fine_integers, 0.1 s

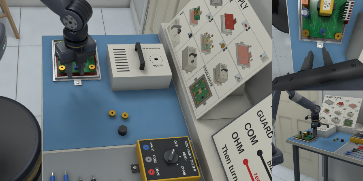R 476 -77 60, -1 1 -100, 78 63 0, 28. Base. Camera 654 -847 886, 1 67 -74, 98 12 13
47564,-7736,5984,-13471,-28246,-55,2800,0,0,0

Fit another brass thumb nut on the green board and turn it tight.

50932,-10157,5936,-7711,-30372,-118,3100,2,-1,-1
